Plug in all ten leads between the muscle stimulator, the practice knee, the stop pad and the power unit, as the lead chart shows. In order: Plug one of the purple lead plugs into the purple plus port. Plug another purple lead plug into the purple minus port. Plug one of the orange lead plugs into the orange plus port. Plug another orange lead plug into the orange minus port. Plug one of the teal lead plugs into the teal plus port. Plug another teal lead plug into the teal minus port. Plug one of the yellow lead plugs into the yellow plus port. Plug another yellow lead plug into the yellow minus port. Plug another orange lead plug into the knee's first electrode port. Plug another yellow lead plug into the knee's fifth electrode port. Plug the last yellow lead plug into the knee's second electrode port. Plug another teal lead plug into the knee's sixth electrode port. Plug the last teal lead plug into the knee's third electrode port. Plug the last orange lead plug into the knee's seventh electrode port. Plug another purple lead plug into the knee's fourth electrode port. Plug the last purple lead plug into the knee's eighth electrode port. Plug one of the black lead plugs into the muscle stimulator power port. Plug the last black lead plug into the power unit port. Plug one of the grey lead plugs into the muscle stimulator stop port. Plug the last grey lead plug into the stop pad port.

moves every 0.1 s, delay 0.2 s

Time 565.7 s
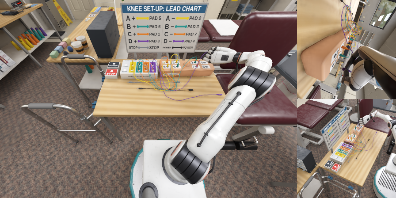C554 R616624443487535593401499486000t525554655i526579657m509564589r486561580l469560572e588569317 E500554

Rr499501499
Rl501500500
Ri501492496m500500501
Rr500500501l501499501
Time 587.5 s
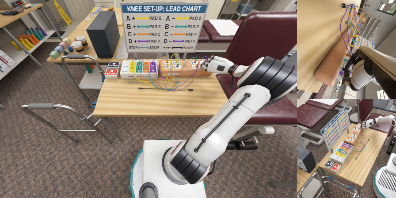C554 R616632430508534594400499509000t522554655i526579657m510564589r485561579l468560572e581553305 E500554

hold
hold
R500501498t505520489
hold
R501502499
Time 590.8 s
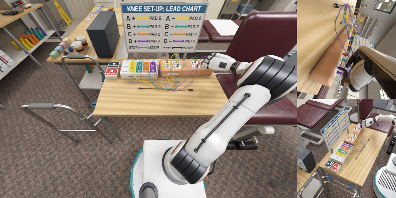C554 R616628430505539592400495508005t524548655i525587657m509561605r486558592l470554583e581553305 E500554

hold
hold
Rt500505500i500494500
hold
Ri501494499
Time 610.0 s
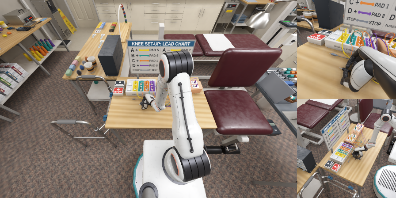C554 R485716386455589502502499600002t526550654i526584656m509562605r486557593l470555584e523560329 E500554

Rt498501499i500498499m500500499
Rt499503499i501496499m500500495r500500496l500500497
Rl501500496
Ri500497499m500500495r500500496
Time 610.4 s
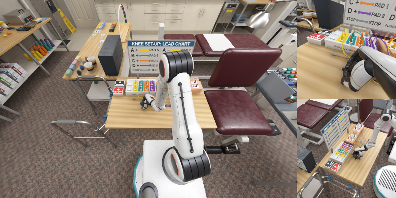C554 R485716386455589502502499600000t526551654i526580656m509562605r486557593l470555584e523560329 E500554

Rm500500496r500500496l501501496
Rm500500496r500500496
Rm500500496r500501496l500501497
Rm500500496r500501496l500501497
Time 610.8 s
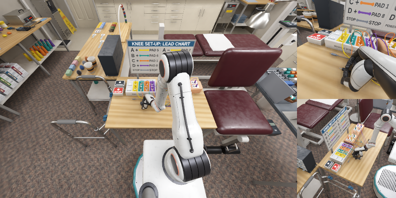C554 R485716386455589502502499600000t526551653i526579656m509562599r486557589l470556580e523560329 E500554

Rm500500496l500501497
Rm500501497r499501497
Rm500501498r499502498l500501498
hold
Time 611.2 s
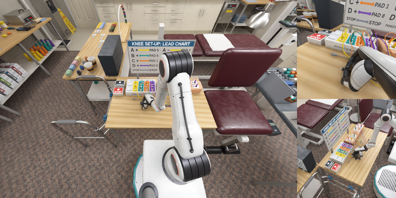C554 R485716386455589502502499600000t526551653i526579656m509562594r486557584l470557576e523560329 E500554

R501499499t499508498i501493497m500500501r500502500l500500501
R501493498501501501500t500515494i503487493
R497484498503500501500t501519491i503482490m500500499r500501499l501500500
R490477497503498501500t501514493i502486493m500501497r500501497l500501498
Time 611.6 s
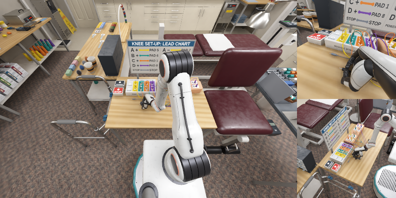C554 R485716385455589502503500600000t525552654i526579656m509563592r486559582l469558575e523560328 E500554

R477478494503494501500t501511495i500489495l500501497
R462482492504491501500t501510495m500501497r499501497l500501498
R453488491504490501500t502511495i502489494m500500499
R449491490504489501500t502513494i502487493
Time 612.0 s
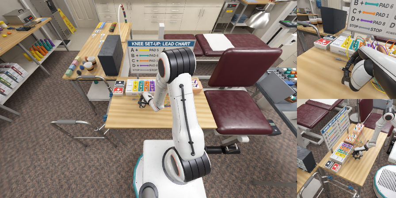C554 R480708384454589504499495600000t524553654i526578656m509564590r486560580l469559573e521555323 E500554

R450492490505488500500t502515492i502486491r500501500
R449493489506486499500t502517491i503484490
R451492489508486497500t503519489i503483489
R455490489510487496500t503519490
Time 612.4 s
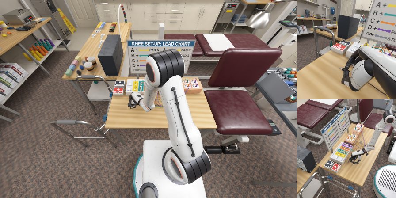C554 R458704380454589502483489598000t524553654i527578656m509564589r485561579l469559572e512555319 E500554

R459486488512488496500t502518491i500484491
R464484487513488496500t502515493i501486493
R468479487513489496500t502513494i500488494
R469474486513490496500t502509495i499492496m500500499r500501499
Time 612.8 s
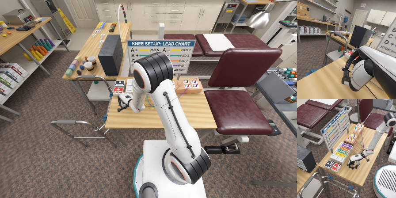C554 R436699375460591508460475588000t524553655i529578656m509564589r486561579l469559572e503554313 E500554

R474469485514490497500t503511494i502491495
R479465484514491497500t502510495i502492496
R485460483515492496500m500500501
R490456483516493495500t502512494i502490495
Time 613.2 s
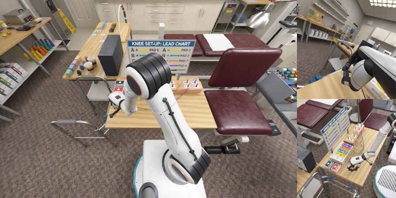C554 R424688370464591521445461574000t524553655i526578656m509564588r486562579l469559572e499550305 E500554

R496454482516494495500t502514493i502488493
R499452483515494496500t502516492i502486492
R501452484516495496500t502518491i502485491
R502451485516496495500t503519490i503483490
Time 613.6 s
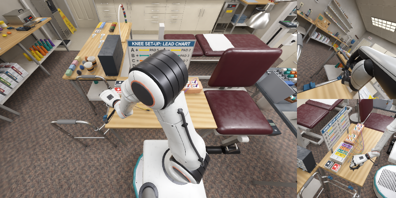C554 R420668364467586539435449557000t524553655i527578656m509564589r486562579l469559572e504541292 E500554

R504452487516497495500t504520489i504482489
R505454489515498496500t503520489
R506462492512499497500
R506472496509500498500
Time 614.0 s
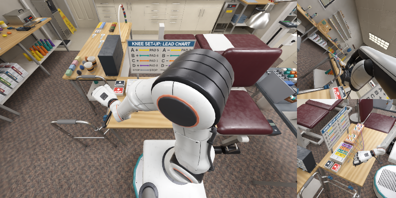C554 R421649360470578556429443542000t524553655i526577656m509564589r486562579l469559572e516533278 E500554

R504485498505500499500
R502494500
Rt503518490i503484491
Rt502514493i502488494m500501499l500501499
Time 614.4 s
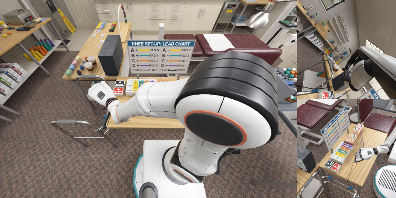C554 R422636358472570566427440532000t524553655i526577656m509564589r486562579l469559572e524530272 E500554

Rt501510495i500492496m500501498
Rm500500499
Rl501500500
Rt503510495
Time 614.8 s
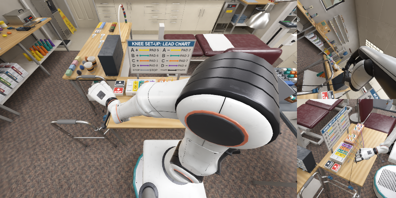C554 R422636358472570566427440533000t523553655i526578657m509565588r486562578l468560571e524530271 E500554

R502500500
hold
hold
hold
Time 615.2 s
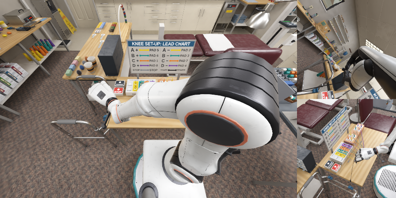C554 R423636358472570566427440533000t523553655i526578657m509564588r486562578l468560571e524530272 E500554

R505488500504501499500
R510478502507502497500
R520481509509505494500t503511494i502490494m500500501r500499501l501499501
R528492517509507491500t503510495i502491495
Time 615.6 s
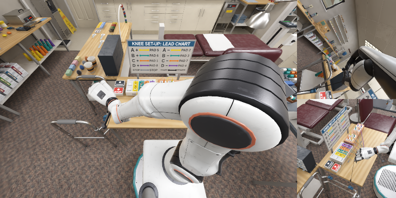C554 R424633358473567569427439531000t523553655i526578657m509564588r486562578l468560571e526530271 E500554

R528508523508508487500t503512494i502489494
R524522524506508484500t503514493i502487493
R521530523504507483500t504516491i503486491
R520531522503507483500t504518490i503484490
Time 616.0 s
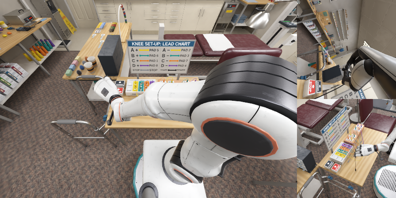C554 R435632367491561578421448531000t523553655i526578657m509564589r486561579l469559572e529529269 E500554

R518532522503507483500t504520489i504482489
R516532522503506483500i504481488
R514533522502505482500
R512534524501505482500
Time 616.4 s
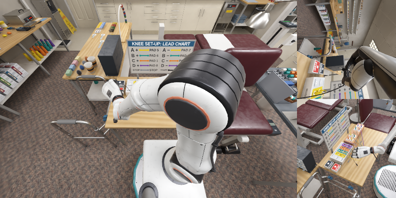C554 R445646377514557581413468537000t523553655i526578657m509564589r486561579l469559572e519532277 E500554

R509534526501505482500
R506535529502505482500
R502535534502505483500
R499534539502505485500
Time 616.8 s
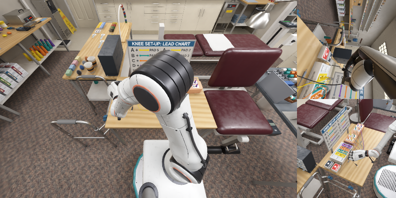C554 R450660388535548580411492544000t523553655i526578657m509564589r486561580l469559572e506539288 E500554

R498528544502505489500
R498522549503506494500
R498515551504506499500
R498512553504505502500
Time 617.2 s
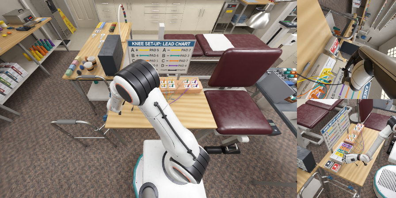C554 R451672404550538578414508551000t523553655i526578657m509564589r486561580l469559572e492553302 E500554

R499510552505504504500
R501511550505504505500
R504513539504503504500
R507514528503502503500
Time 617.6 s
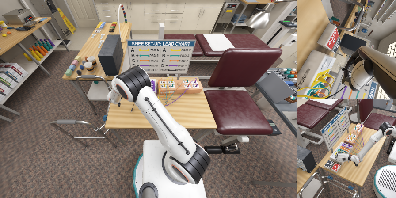C554 R451679429558534574421504561000t523553655i526578657m509564589r486561580l469559572e486568314 E500554

R507512516502501502500
R507509509
R504505504501500501500
Rt504517491i503484490r499501499
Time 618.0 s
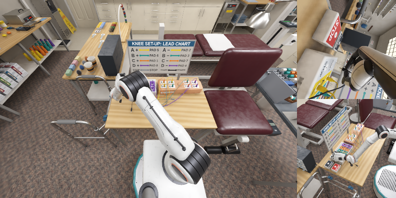C554 R453684440561533572424500564000t523553655i526578657m509564589r486561580l469559572e486579322 E500554

Rt503512493i502488493m500501498r499501498l500501499
Rt503510495i502491495m500500499
Rr500500499
hold
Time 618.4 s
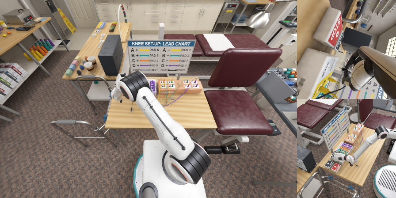C554 R454686441561533572424499564000t524553655i526578657m509565588r485562579l468560572e486581323 E500554

hold
hold
hold
R501498499
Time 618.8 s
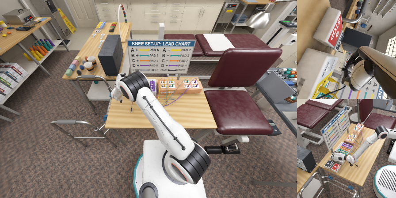C554 R454686441560533572424499564000t524553655i526578658m509564588r486562578l468560571e486581323 E500554

hold
hold
hold
R500504498
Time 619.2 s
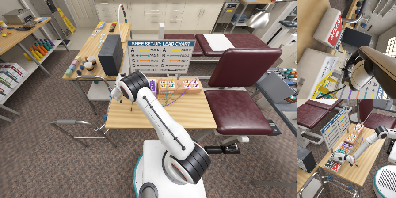C554 R454685441560533572423499564000t524553655i526578658m509564588r486562578l468560571e486580323 E500554

R500509498
R500511498
R500508499
R500507499
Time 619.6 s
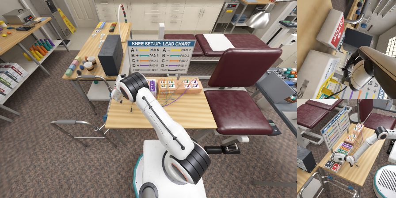C554 R454688441561533572424499565000t524553655i526579658m509564588r486562578l468560571e485582323 E500554

R500505499
R501506499
R501505499
R501503499
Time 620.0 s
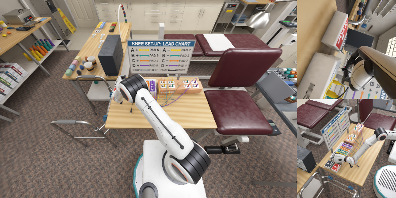C554 R453691441561533572424499565000t524553655i526579658m509564588r486562578l468560571e484585324 E500554

hold
Rt502511495i502490494m500500501r500500501l501499501
Rt502513494i502488493
Rt503515492i503486491
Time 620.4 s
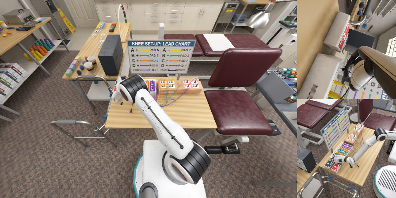C554 R453693441560533572424499564000t524553655i526578658m509564588r486561578l468560571e484586325 E500554

Rt503517491i503484490
Rt502515492i502486491
R502500498t502516492i501484490
Rt503518490i502482488
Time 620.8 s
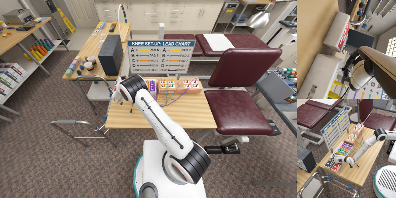C554 R453693441560533573423498564000t525553655i529579658m509564589r486561579l469559572e484586325 E500554

Rt504520489i503480487
hold
Rt504518491i504482489
Rt504519489i503481487
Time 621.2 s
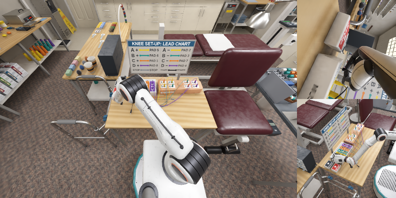C554 R453693440560533573424499564000t523553655i526579658m509564589r486561579l469559572e484586325 E500554

hold
Rt503515492i503485491r500500499
Rt503511494i502489493m500500499r500501499l500501499
R501499499t503509495i502490494
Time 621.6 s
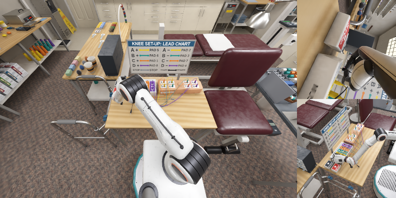C554 R453693440560533572423499564000t524553655i526579657m509564589r486561579l469559572e484586325 E500554

R501500498
R501501499m500500501r499500500l501500500
R501501500t502511494i502489493l501499501
R502502500t502513494i502487492
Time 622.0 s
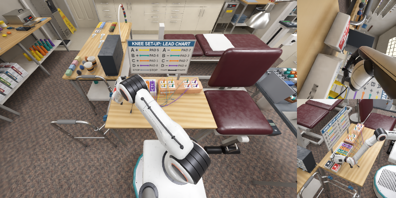C554 R453693440560533572424499564000t524553655i526578657m509564588r486562578l468560571e484586325 E500554

R502502498t503515493i503485491
R501502498t504517492i504483490
Rt504519490i504481488
R502502499t504520489i504480487
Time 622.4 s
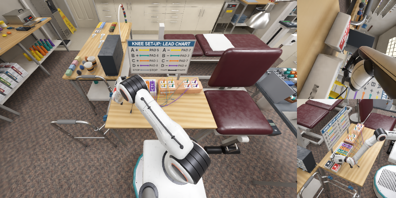C554 R453693440560533573423498564000t524553655i527579657m509564589r485562579l468559572e484587325 E500554

hold
hold
hold
hold
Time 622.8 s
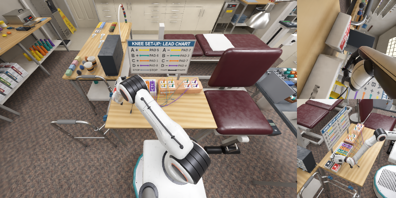C554 R453694440560533573423498564000t524553655i527579657m509564589r485562579l468559572e484587325 E500554

hold
Rt503518491i503482489
Rt501508496i501491495
Rt501500500i501500500
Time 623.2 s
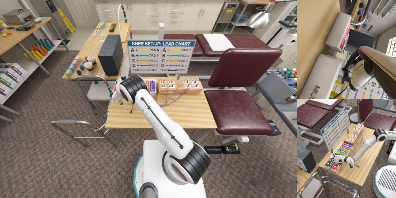C554 R453694440560533573424498564000t524553655i527578657m509564589r485562579l468559572e484587325 E500554

Rt501499500i501501500
Rt500498500i500502500
Rt500497500i500503500
R501499499t500496500i500504500
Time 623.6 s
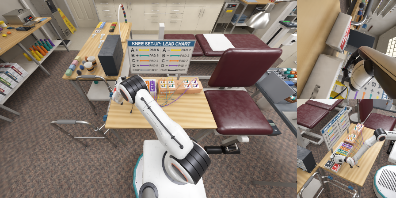C554 R453694440560533572424499564000t524552655i527579658m509564589r485562579l468559572e484587325 E500554

Ri499506500m500498507r500497506l501498505
Rm500497510r500498505l501498504
Ri499502499m499498512r501497509l501497508
Rm499500509r500499504l501499505
